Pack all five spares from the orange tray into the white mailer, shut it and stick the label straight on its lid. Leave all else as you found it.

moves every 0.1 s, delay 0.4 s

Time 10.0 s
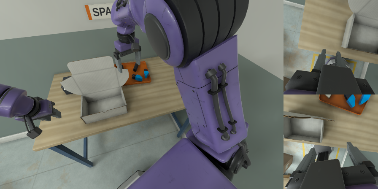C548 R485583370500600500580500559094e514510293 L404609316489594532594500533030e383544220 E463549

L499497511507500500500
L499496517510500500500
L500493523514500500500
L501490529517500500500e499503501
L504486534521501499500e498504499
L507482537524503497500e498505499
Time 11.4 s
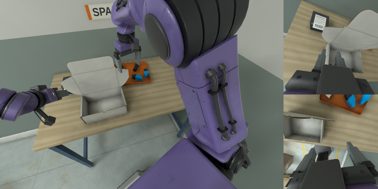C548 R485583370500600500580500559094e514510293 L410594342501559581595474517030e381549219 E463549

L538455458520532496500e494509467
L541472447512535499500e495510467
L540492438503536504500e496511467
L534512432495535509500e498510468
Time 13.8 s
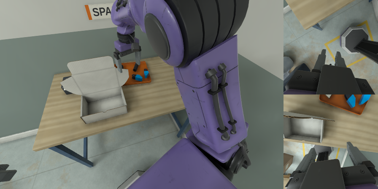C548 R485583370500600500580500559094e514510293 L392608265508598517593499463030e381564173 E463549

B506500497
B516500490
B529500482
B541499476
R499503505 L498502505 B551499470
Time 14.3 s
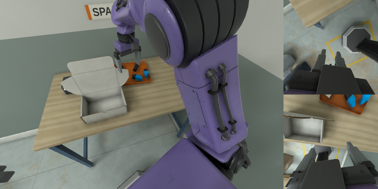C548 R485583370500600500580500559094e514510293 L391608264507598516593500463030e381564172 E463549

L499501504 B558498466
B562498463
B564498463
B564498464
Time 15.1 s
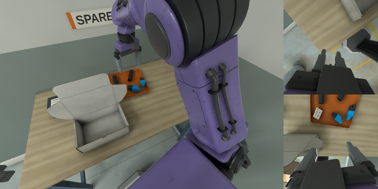C548 R485583370500600500580500559094e513510296 L392608265507598516593500463030e378564177 E463549

B524499486
R500498497 L501499497 B511499493
hold
L502498496
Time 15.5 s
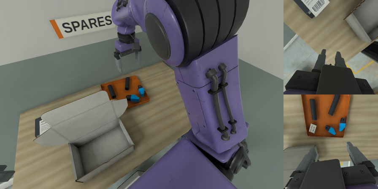C549 R485584370500600500580500559094e515510293 L392608264507599516593499463030e381564172 E463549

hold
hold
hold
B500500500 E505501
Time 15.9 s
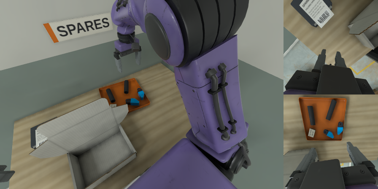C548 R485583370500600500580500559094e514510293 L392608264507598516593500463030e381564172 E463549

E526504
E558508
E590512
E609515
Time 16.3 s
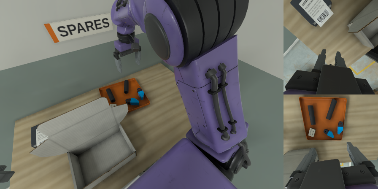C548 R485583370500600500580500559094e514510293 L392608264507598516593500463030e381564172 E463549

E610515
E591512
E558508
hold
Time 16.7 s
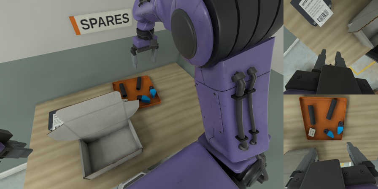C550 R519583370500600500593500537094e529510289 L403607291510598514581500441030e369564205 E478551

hold
hold
hold
hold
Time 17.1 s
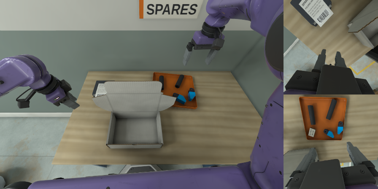C553 R567582355500600500600500502094e546509275 L429607323515598509554500416030e368563254 E499554

hold
R501507504500500500460
R502514509500501500500
R504522515500504500500
R505528520500509500500
R506536525500514500500
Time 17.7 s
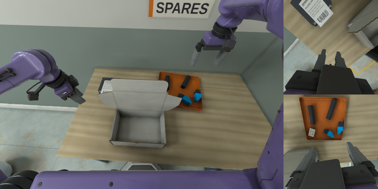C553 R569582353500600500600500500094e547509275 L431607324515598509553500415030e368563257 E500554

R506544530500518500500
R507549533501519500500
R508551535501520500500
R508551535501520500500
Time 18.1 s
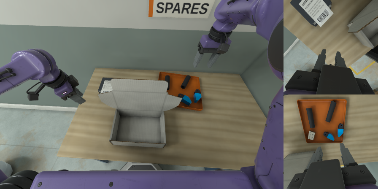C553 R571590359500600500600500493054e549514283 L431607324515598509553500415030e368563257 E500554

R508550534501519500500
R507547531501518500500
R506542528501516500500
R505532522501512500500
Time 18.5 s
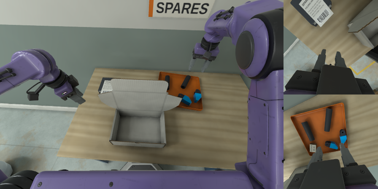C553 R573604369500600499596500473054e551522293 L431607324515598509553500415030e368563257 E500554

R504522516501508500500
R502511509501505499500
hold
hold
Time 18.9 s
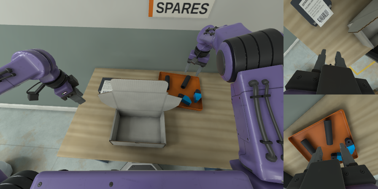C553 R575621380500600499588500453054e555537304 L431607324515598509553500415030e368563257 E500554

R500500500
hold
R500502500
R500508500
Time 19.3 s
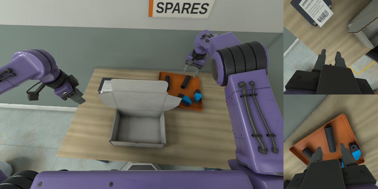C553 R576627384500600500584500446054e557544307 L431607324515598509553500415030e368563257 E500554

R500517500500500501500e498510504
R500527500
R500533500
R501535500
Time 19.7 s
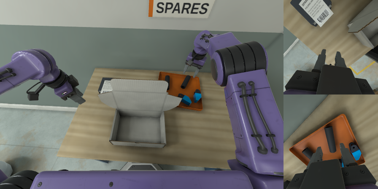C553 R576627384500600500584500446054e557544307 L431607324515598509553500415030e368563257 E500554

R501533500
R500528500
R500522500
R500513500
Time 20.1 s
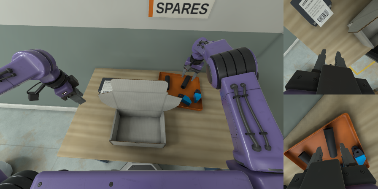C553 R576639384500600500584500446054e557551309 L431607324515598509553500415030e368563257 E500554

R500506500
hold
hold
hold
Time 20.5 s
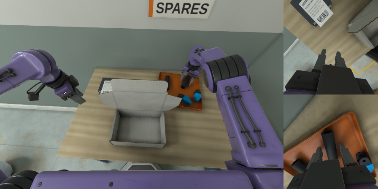C553 R576647384500600500584500446054e557556311 L431607324515598509553500415030e368563257 E500554

Re494503500
hold
Re491506501
hold
hold
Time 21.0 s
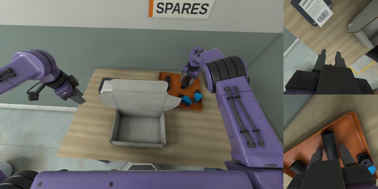C553 R576647384500600500584500446054e557556311 L431607324515598509553500415030e368563257 E500554

hold
hold
hold
Re509495500
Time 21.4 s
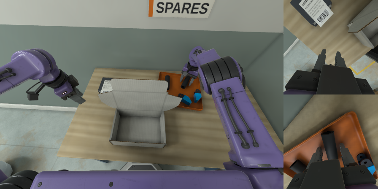C553 R576647384500600500584500446054e555557311 L431607324515598509553500415030e368563257 E500554

Re516492500
Re522490499
Re524492499
R500500500e526494499
R500500500e527496498
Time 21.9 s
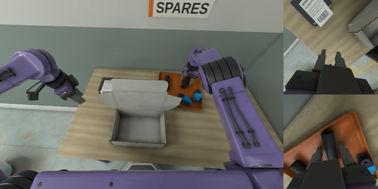C553 R576647384500600500584500446054e555557311 L431607324515598509553500415030e368563257 E500554

Re527498498
Re527500497
Re527503498
Re527505497
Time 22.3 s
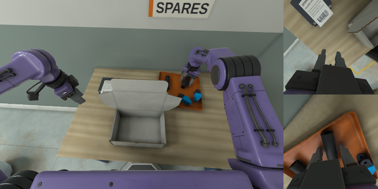C553 R576647384500600500584500446054e566554310 L431607324515598509553500415030e368563257 E500554

Re526507496
Re526510496
Re526513496
Re524515496
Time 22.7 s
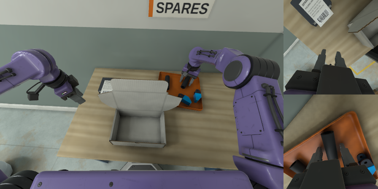C553 R576647384500600500584500446054e575554309 L431607324515598509553500415030e368563257 E500554

Re522516496
R501500500500500500460e517514496
R501500500500500500460e509508498
R501500500500500500463e504504499
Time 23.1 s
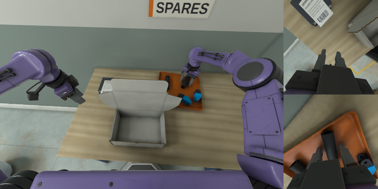C553 R576647384499600500584500446054e584558308 L431607324515598509553500415030e368563257 E500554

hold
R500495499
R500486499
R500472500
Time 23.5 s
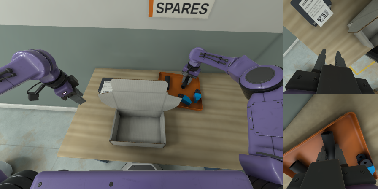C553 R576647384500600500584500446024e588562307 L431607324515598509553500415030e368563257 E500554

R500457500
R497448493500499500500
R493445481500498500500e517464482
R487455466499497500500
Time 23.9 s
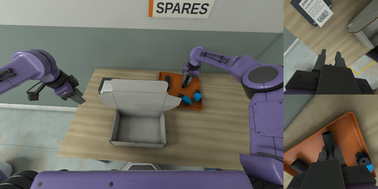C554 R576645384500600500584500446023e589561306 L431607324515598509553500415030e368563257 E500554

R482470451499496500500
R478483441499495500500
R477490437499494500500e527473465
R477489436499494500500e525478465
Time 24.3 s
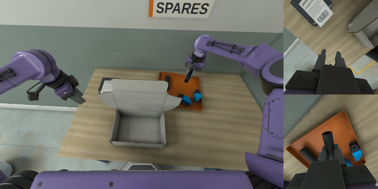C554 R575627380500600501585501447023e592551302 L431607324515598509553500415030e368563257 E500554

R478486436499494500500e523480464
R480482436499494500500e521482463
R483478436499494500500e521486462
R484474437499494500500e522491462
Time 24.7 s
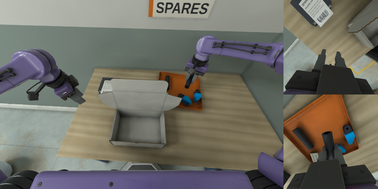C553 R568621361500600501588500452023e601538291 L431607324515598509553500415030e368563257 E500554

R485472438499494501500e520494462
R486471439498494500500e519496463
R486471439498494500500e521505466
R482473441498494500500e520513475
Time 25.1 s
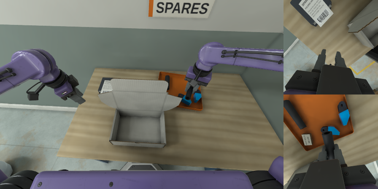C553 R560613336500600501592500460023e611531274 L431607324515598509553500415030e368563257 E500554

R475476443499494500500e516515487
R464484451499493500500e503506504
R452495463499493500500e484489521
R442506477499493500500e465476534
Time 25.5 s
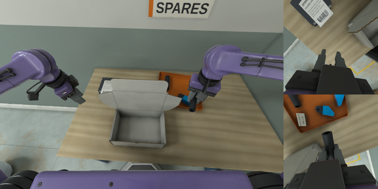C553 R555602315500600501594501466023e619532262 L431607324515598509553500415030e368563257 E500554

R436515490499493500500e451471543
R434520497499493501500
R434522501500494501500
R434523502500494502500
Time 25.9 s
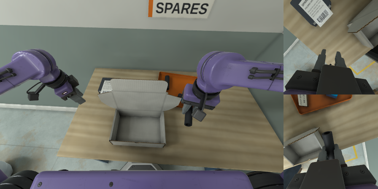C553 R540599301501600501597499474023e615530267 L431607324515598509553500415030e368563257 E500554

R434523502500494502500
R433524502500494502500e433501534
R434524502500494501500e433507531
R434525502500494501500e434513527
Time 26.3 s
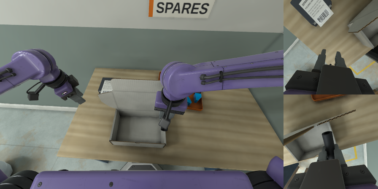C553 R521605301502600500598498481023e599523279 L431607324515598509553500415030e368563257 E500554

R435525502500493501500e436518522
R442533502500494502500e441523519
R454544501e449527517
R470553501500498501500e459529515
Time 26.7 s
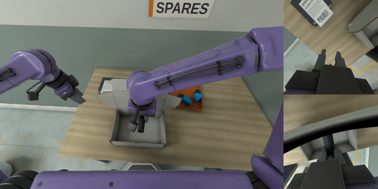C553 R498614302501600500599499488023e575521291 L431607324515598509553500415030e368563257 E500554

R484555500e471530514
R494548500e483529513
R498538499e490523510
R500529499e493517507
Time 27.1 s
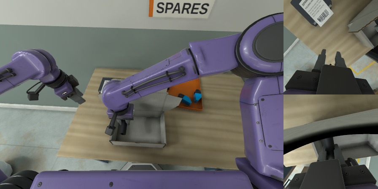C553 R480626303501600500600499494023e554528298 L431607324515598509553500415030e368563257 E500554

R500523499
R500516499
R500509500
hold
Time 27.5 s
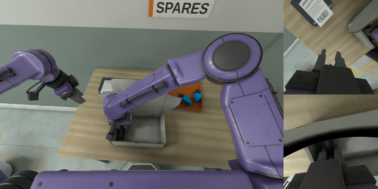C553 R477642303501600500600499494023e546538303 L431607324515598509553500415030e368563257 E500554

hold
hold
R500500500500500500513
hold
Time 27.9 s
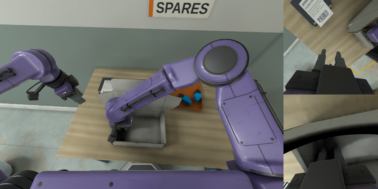C553 R477647303500600500600500494023e544542304 L431607324515598509553500415030e368563257 E500554

hold
hold
R500494499
R500485499
R500471500
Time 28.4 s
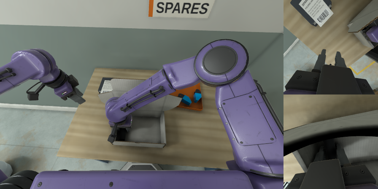C553 R477647303500600500600500494036e544542304 L431607324515598509553500415030e368563257 E500554

R500456500e516479493
R505445500e524474491
R514440499500500500500e532472489
R529446498e542472487
R546458498500501500500e554475485
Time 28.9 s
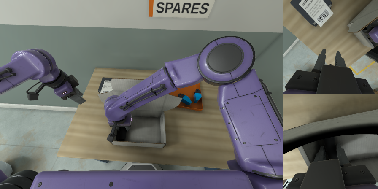C553 R477641303500600500600500494036e546537302 L431607324515598509553500415030e368563257 E500554

R559470497e562481484
R565478497e567487481
R568481496500501499500e569493477
R568482496e570498472
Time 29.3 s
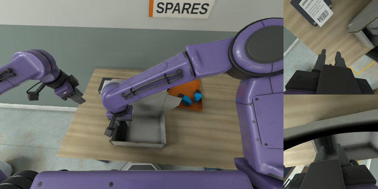C553 R481623303500600500600500494036e556530299 L431607324515598509553500415030e368563257 E500554

R568482496499502499500e570503466
R568482497e569509461
R568483498499502499500e567516457
R569485502e564524455
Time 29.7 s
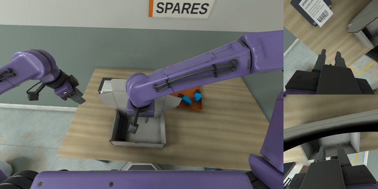C553 R502614302499600501600501493036e578524292 L431607324515598509553500415030e368563257 E500554

R567491509e556532458
R563498521500501499500e546536465
R557506533500502499500e532535478
R549513544e519528492
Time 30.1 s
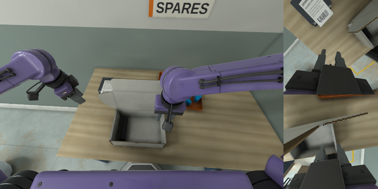C553 R526607301499600500600501491036e603527279 L431607324515598509553500415030e368563257 E500554

R543519552e508520504
R538523556500501498500e500514513
R532524558500502499500e494509520
R526524560500502499500e488505527
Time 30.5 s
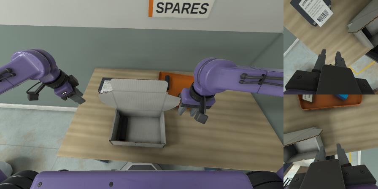C553 R547605307498600501599502490036e621539266 L431607324515598509553500415030e368563257 E500554

R516523563e480502536
R504522565501501499500e472501543
R490519566501502499500e464501547
R478517564
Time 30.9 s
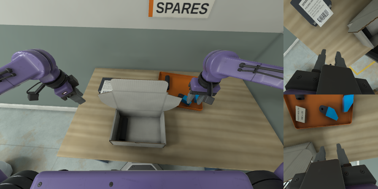C553 R561612325499600500599501488036e622545269 L431607324515598509553500415030e368563257 E500554

R469515562
R465514560501501500500
R464513557e447517541
R466512553502501500500e448522536
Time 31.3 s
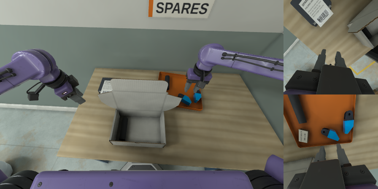C553 R563620350500600499599500486036e610545287 L431607324515598509553500415030e368563257 E500554

R471511544502501501500
R478508533
R486506521501501500500
hold
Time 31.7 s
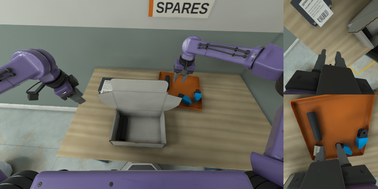C553 R551624371500600499599500485036e591550303 L431607324515598509553500415030e368563257 E500554

hold
hold
hold
R500508501500500500518
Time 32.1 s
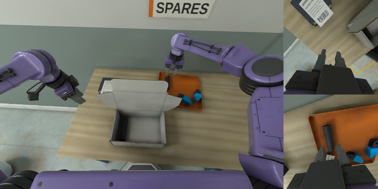C554 R545627381499600500599501484036e582555308 L431607324515598509553500415030e368563257 E500554

R499517501
R499528501
R500533501
R500535501
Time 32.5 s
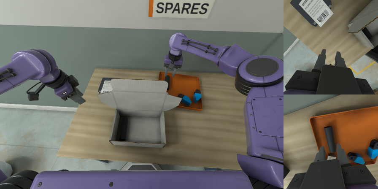C553 R544627382500600500599500484036e580555308 L431607324515598509553500415030e368563257 E500554

R500533501e497519503
R500529500
R500522500
R500513500
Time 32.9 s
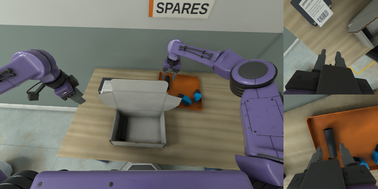C553 R544637383500600500599500484054e579559309 L431607324515598509553500415030e368563257 E500554

hold
hold
hold
R501500500500500500460
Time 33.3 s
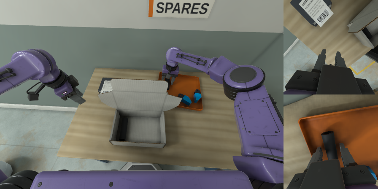C553 R544647383500600500599500484054e577565310 L431607324515598509553500415030e368563257 E500554

R501500500500500500460
R500500500500500500460
R500500500500500500471
R500499500
R500491500
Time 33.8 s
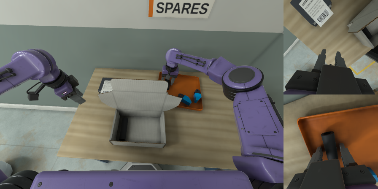C553 R544647383500600500599500484036e577566310 L431607324515598509553500415030e368563257 E500554

R500479500
R500462499
R501450497e510475493
R506445487
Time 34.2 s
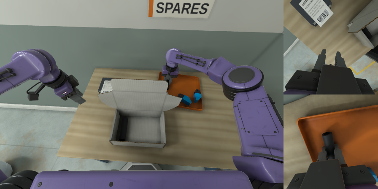C553 R544647383500600500599500484023e577566311 L431607324515598509553500415030e368563257 E500554

R513449474
R521464459500499500500
R527479446e553472466
R528489439499498500500e555481462
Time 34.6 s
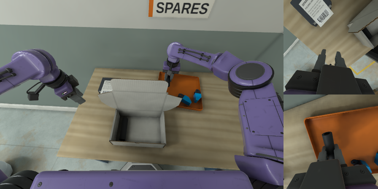C553 R544634382500600500599500484023e581557308 L431607324515598509553500415030e368563257 E500554

R526490436e552487459
R520486435e546489457
R514482435499499500500e540490456
R506476435499498500500e533491457
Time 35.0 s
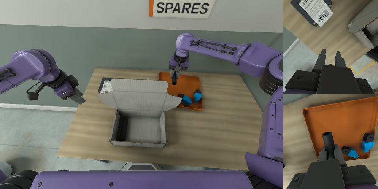C553 R550622371500600502599500484023e593547301 L431607324515598509553500415030e368563257 E500554

R500472436e527493460
R496469438498498500500
R493467440
R491466440
